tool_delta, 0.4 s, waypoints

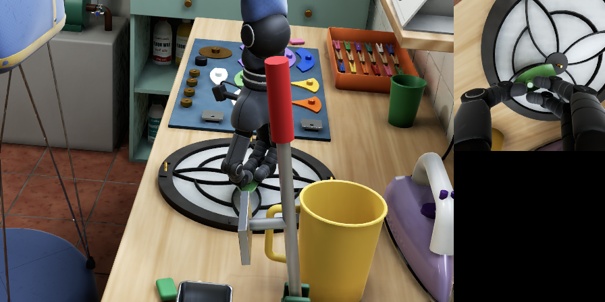R 84 630 1118, -1 100 1, 57 -1 82, 3, tips 0 -15 159, 15 15 161, -15 5 158. Base. Camera 1522, 3 46 89, 100 -7 0

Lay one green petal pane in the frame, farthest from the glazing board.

R492494517501499500497t500505497i500491496m500501500 B500500500
